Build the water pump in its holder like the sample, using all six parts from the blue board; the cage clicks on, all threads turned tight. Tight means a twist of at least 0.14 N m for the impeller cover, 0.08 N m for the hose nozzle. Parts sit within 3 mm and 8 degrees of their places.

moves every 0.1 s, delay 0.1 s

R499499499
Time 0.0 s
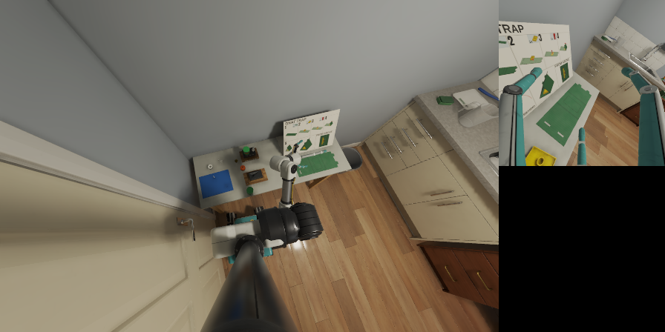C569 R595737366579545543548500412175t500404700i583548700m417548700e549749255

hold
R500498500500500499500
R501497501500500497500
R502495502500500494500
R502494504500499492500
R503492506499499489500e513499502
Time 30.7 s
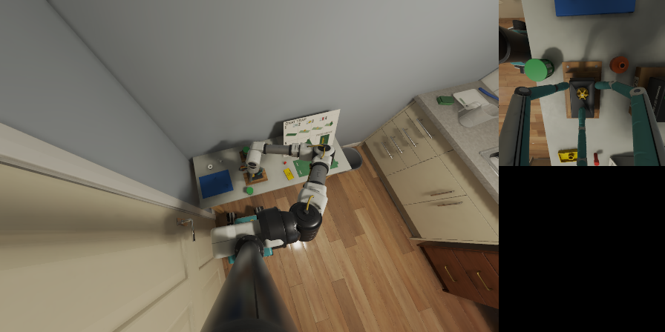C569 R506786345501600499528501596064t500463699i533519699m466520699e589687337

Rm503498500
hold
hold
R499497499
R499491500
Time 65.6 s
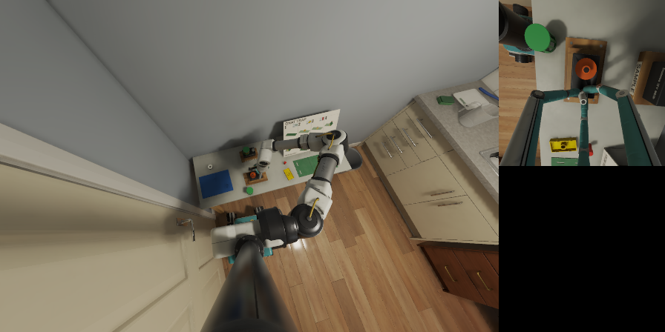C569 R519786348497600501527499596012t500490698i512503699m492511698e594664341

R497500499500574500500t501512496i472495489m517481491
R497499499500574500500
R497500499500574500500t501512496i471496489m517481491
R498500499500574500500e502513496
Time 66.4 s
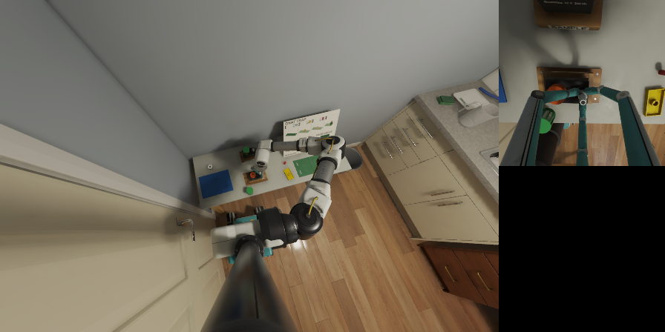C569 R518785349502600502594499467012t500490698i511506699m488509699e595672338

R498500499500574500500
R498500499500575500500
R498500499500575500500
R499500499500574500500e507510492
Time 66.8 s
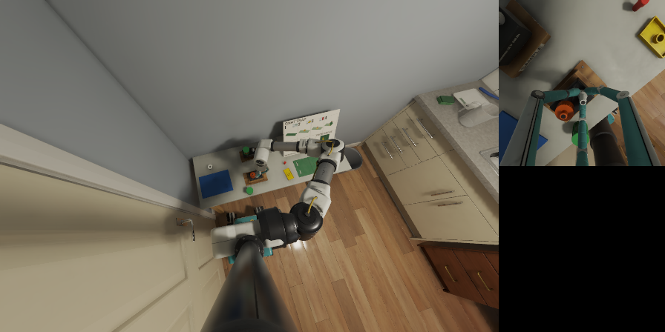C569 R518786349503600500541499409012t500489698i511506699m488508699e595676337

R499500499500574500500
R499500499500574500500
R499500499500574500500t501513495i473495489
R499500499500573500500e509510490
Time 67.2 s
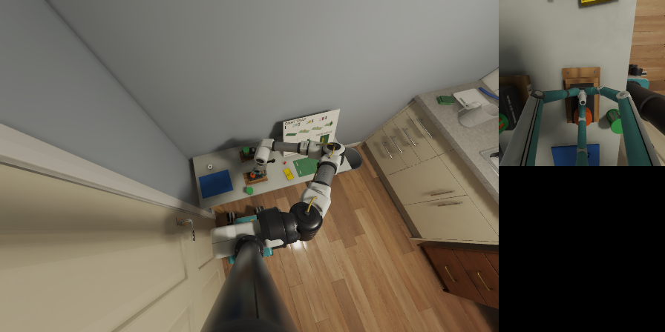C569 R519786349502600498461499408012t500489699i510506699m488508699e597680335

R499500499500564500500
R499499499500552500500
R499500500500534500500
hold
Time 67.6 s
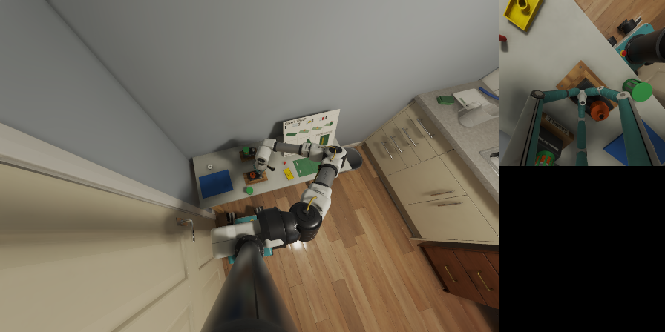C569 R519786349500600497410499457012t500489698i509507699m487507699e599683332

Rt501513496i475492490m523486490
hold
R498499501i480486490m527492490
hold
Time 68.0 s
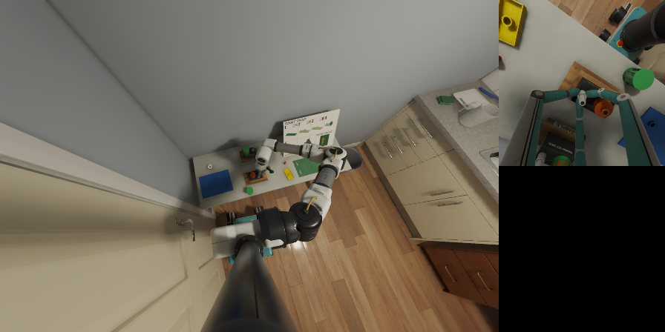C569 R519786349500600496404499471013t500490698i506511698m485502698e600684331

Rt500510497i485488493m520494493
Rt500503499i494496498m507498498
Rt500500499i500501500m499500500
R499499501t500499500m499501500
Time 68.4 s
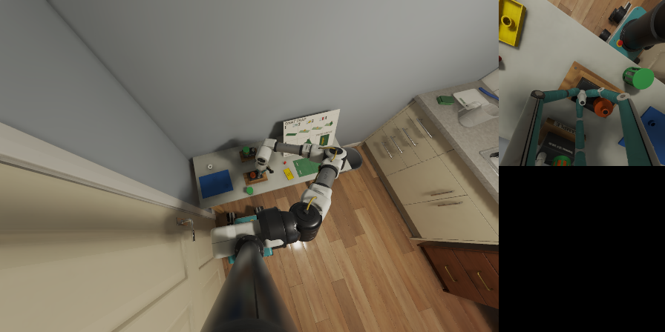C569 R519786349500600496404499472013t500489699i507510699m485503699e600684331

Rt500499500i500502500m498501500
Rt500498500i500501499m498501500
Rt500497500i501501499m498501500
Ri501501499
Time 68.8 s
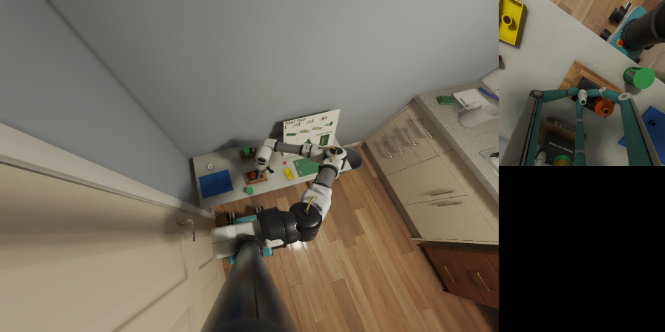C569 R519786349500600496404499471019t500487699i509513699m483504699e600684331

Rt500499500m500499500
Rm501499500
R499498498500498500500t500498500i503499501m501502500
R499497498500488500500i504497501m501504501
R498497498501475500500t500498501i504497501m501504501
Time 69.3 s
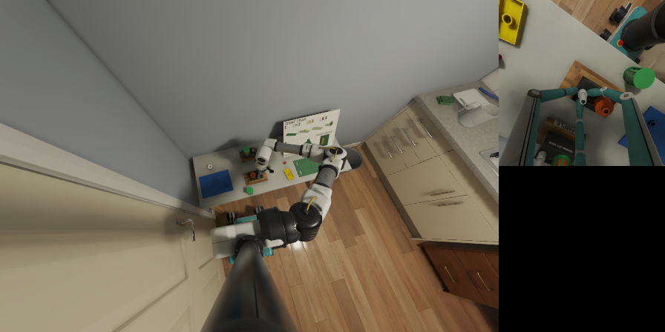C569 R519786349500600496405499470022t500483699i512513699m483505699e600684331

R498496498501458500500t500499501i503498501m500503501e500491504
R498496498502444500500e498488506
R498495498501435501500t500499500m500501500e498487506
R498496498501431501500e498487506
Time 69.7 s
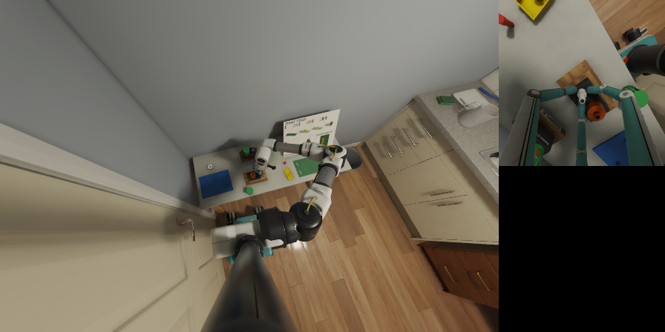C569 R519785349501600498428499431025t500482700i516510700m484509700e600682332

R498496498501429501500
R499497498501429501500
R499498498501429501500
R499499498501429501500e500487504
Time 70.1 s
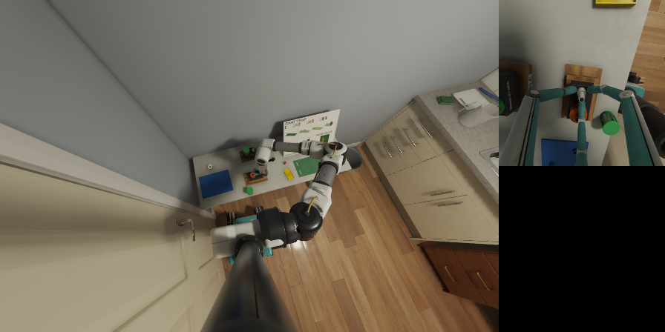C569 R518784349500600499497499400025t500481700i516510700m484509700e599678334

R500499498500428501500
R500499499500428500500
R500499499500428500500
R499499499500429500500
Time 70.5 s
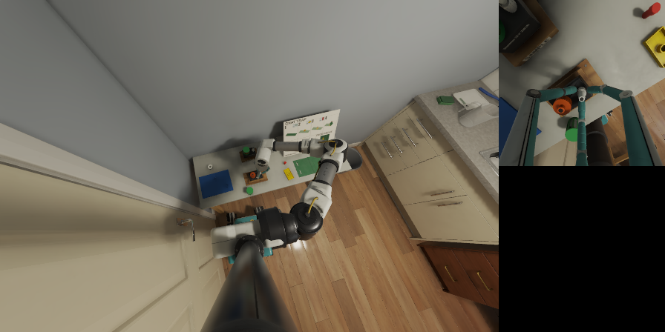C569 R519784349500600500576500435025t500481700i516510700m484509700e598673336

R499499499500429500500e498490504
R499499499500429500500
R500499499500428500500e497487505
R499499499500428501500
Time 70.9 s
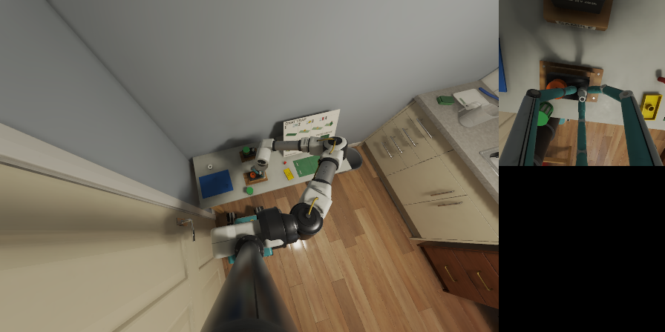C569 R519784349500600500600500497025t500481700i516510700m484509700e597671338

R499499499500428501500
R499499499500429500500
R500499499500429500500e497488504
R499498499500429500500
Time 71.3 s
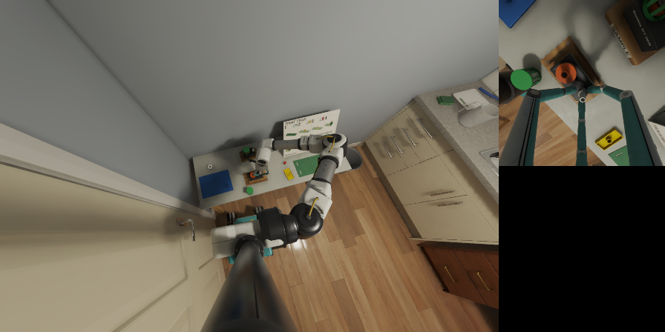C569 R518784349500600500572500569025t500481700i516510700m484509700e595668339

R499499499500429500500
R499499499500428500500
R499500499500428500500e496490504
R500501499500430500500
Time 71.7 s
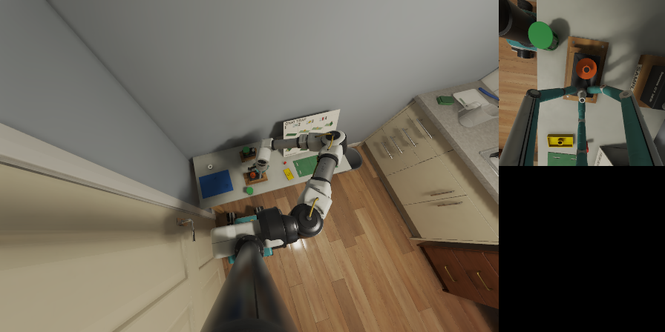C569 R518784349500600500502500600025t500481700i516510700m484509700e593665341

R500501499500439500500
R499502498500450500500
R499500499500467500500
hold
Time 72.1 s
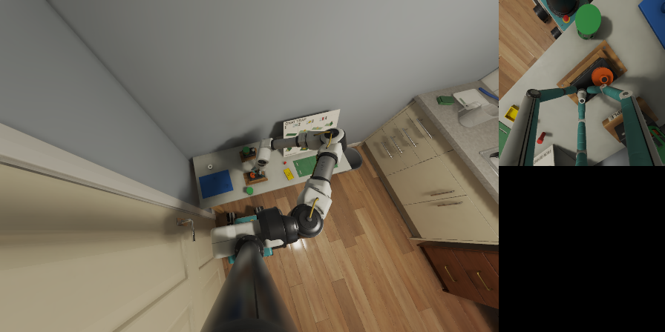C569 R519785349500600500441500581025t500481700i516510700m484509700e591662342

hold
hold
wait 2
Rt500503500i497498500m503499500
Rt500505500i495496500m505498500
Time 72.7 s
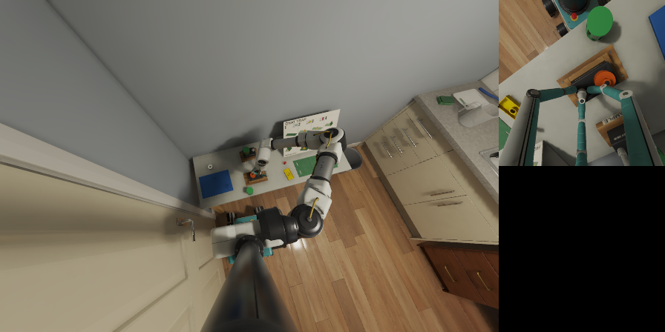C569 R519785349500600499433500574025t500481700i516510700m484509700e591661343

Rt500505500m505497500
Rt500505500i495497500m505497500
Rt500503499i495497498m504497498
Rt500509496i487492494m513493494
Rt500515494i479488490m521488491
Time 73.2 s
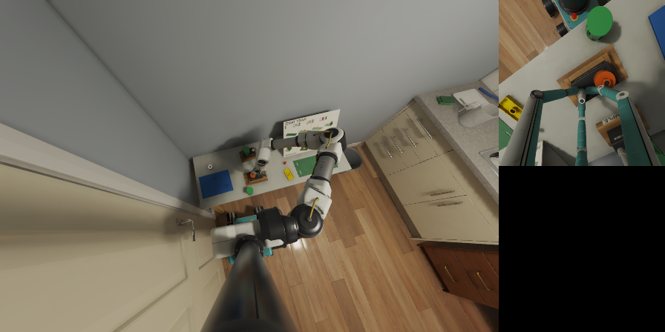C569 R519785349500600499433500574016t500486700i512507701m487507700e591662343

Rt500517493i477487489m523487489
R499499499500502500500t500516494i477487489m523488490
R499499499500512500500e502500499
R499500499500526500500i476487489
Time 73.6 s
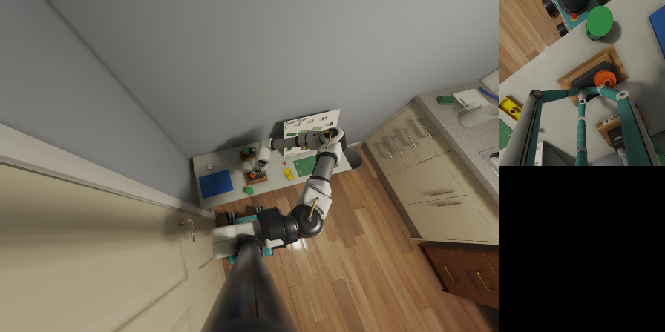C569 R519785349500600499433500575013t500488698i511506700m489506699e591662343

R499500499501543500500
R499500498501558500500
R499500498500567500500e508510494
R499500499500571500500i476489489
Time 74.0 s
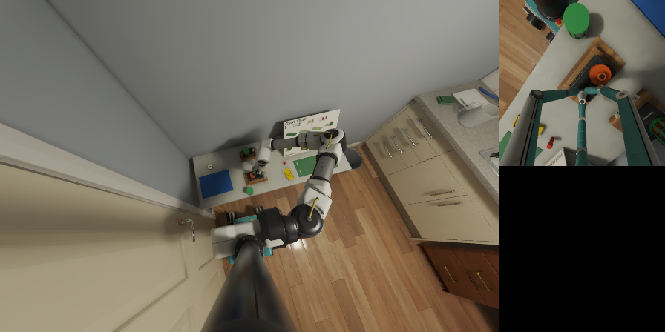C569 R519785349500600500467500594013t500488698i511506699m489507699e592663342

R499499499500573500500m521485490
R499499499500574500500t500513496i477494491m518485492
R499499499500574500500t500511497i479495493m515486493e508512493
R500499499500574500500t500509497i481497493m513487494
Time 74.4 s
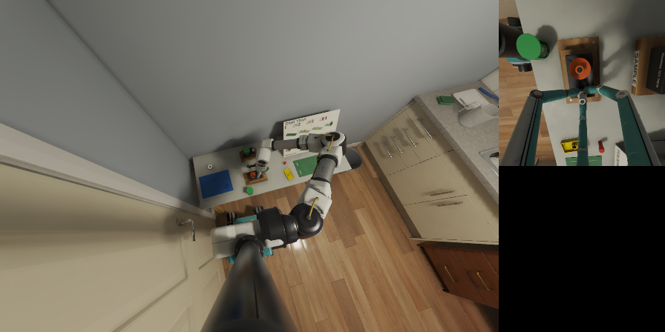C569 R518786349500600500544500590012t500488698i512504699m490509699e594667340

R500499498500573499500i481496493
R500499498500573500500e507510493
R499500498500574500500
R499500498500574500500t500511497i481494493m516488493
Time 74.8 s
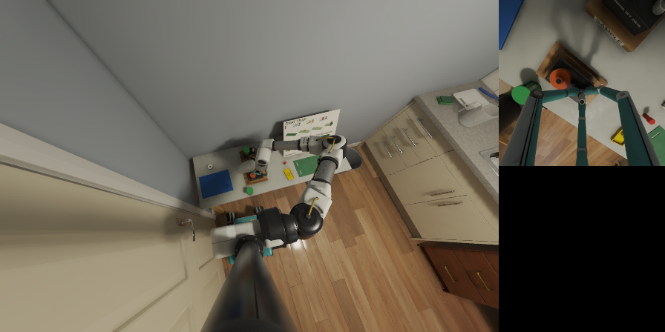C569 R519786349500600500595500530013t500488698i511506699m488507699e596670338

R499500498500574500500t500513496i478493492m518487492
R499499498500573499500t500514495i476492490m520486490e505511494
R499499498500573499500t500515495i475491490m521485490
R499499498500574500500
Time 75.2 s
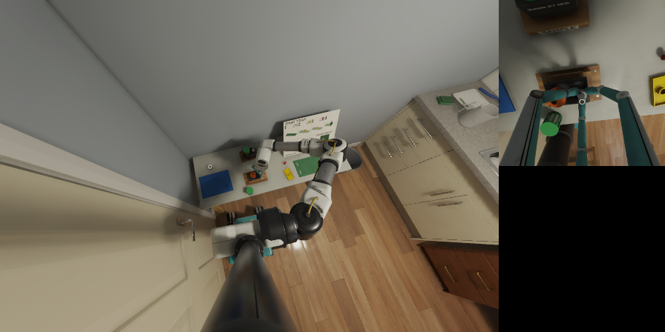C569 R519786349500600500588500452013t500488698i511506699m489507699e597674336

R499499498500574500500e506510493
R499499498500574500500
R498499498500573500500
R498499498500573500500
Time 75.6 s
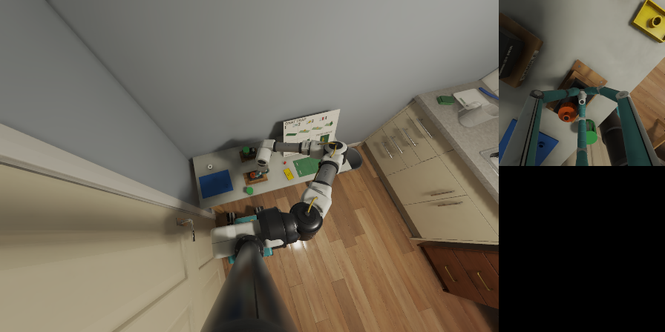C569 R519786349500600500525500403012t500488698i511506699m489507699e599677335

R498499498500574500500i475493490e503511493
R498499498500574500500
R497499499500574500500
R498499498500572500500
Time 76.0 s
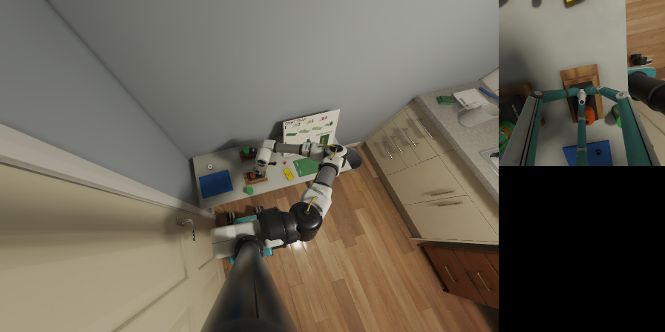C569 R519786349500600500447500415012t500488699i510506699m488507699e600681332

R498499499500563500500e504509493
R498499499500551500500
R498499499500534500500
hold
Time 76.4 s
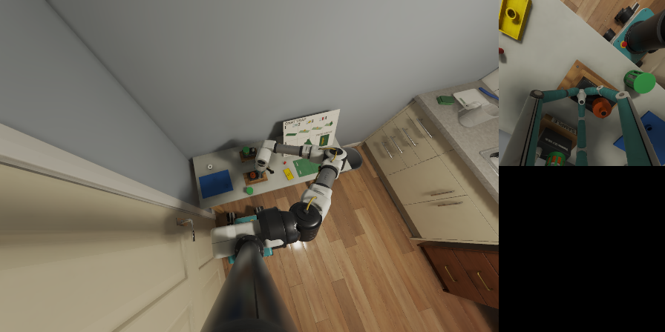C569 R518786349500600500404500471012t500488699i510506699m488506699e600685330

hold
hold
hold
hold
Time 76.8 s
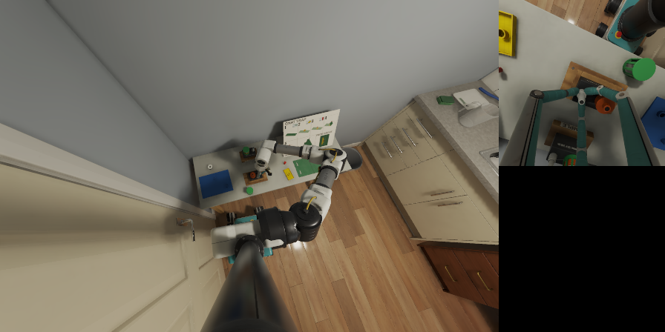C569 R518786349500600500401500486012t500488699i510506699m488506699e600685330

Rt500512496i482495493m517489493
Rt500504499i494498498m506496498
Rt500499500i501500500m499500500
Rt500499500i501501500m499501500
Rt500499500i501501500m499501500
R499499499t500499500i501502500m498501500
Rt500497500i502502500m497501500
Rm498501500
hold
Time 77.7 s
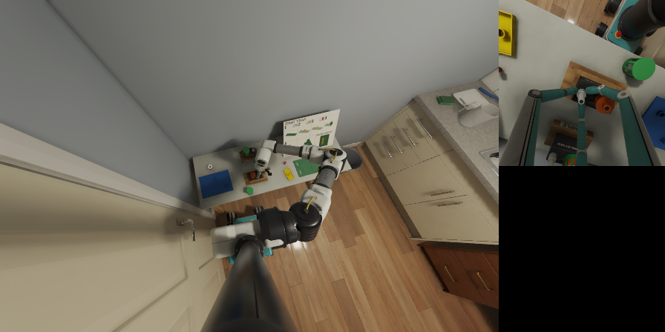C569 R518786349500600500401500486020t500484699i513508700m485508700e600685330

Ri502501500
Ri502501500m500501500
hold
R499498499500498500500t500499500
R499498499500488500500
R499498499500474500500
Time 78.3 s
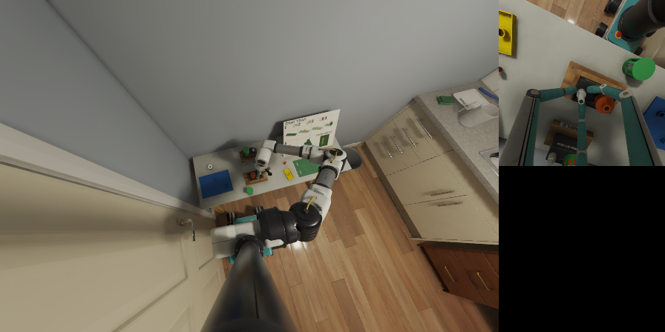C569 R518786349500600500401500485025t500481699i516509700m484509700e601685330

R500497499500456500500
R500496499500442500500e500487506
R500496499500433500500e499485507
R499496499501428500500e499485507
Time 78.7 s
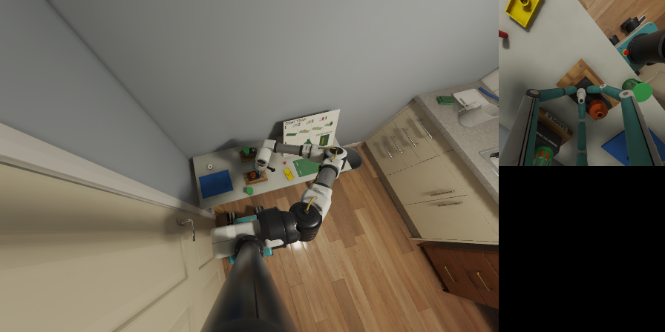C569 R519785349500600500419499441025t500481699i516509700m484509700e600683331

R499497499500427500500e499486506
R499498499500426500500
R499498499500426500500
R499499498500426500500
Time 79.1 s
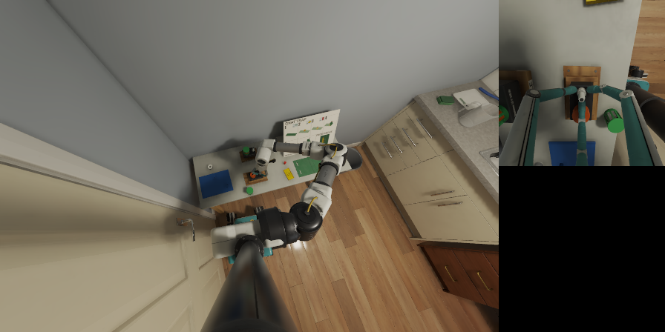C569 R519784349500600500486500401025t500481699i516509700m484509700e599679334

R499498499501426500500e499487505
R499499498500426500500
R499499499500426500500
R500499499500426500500
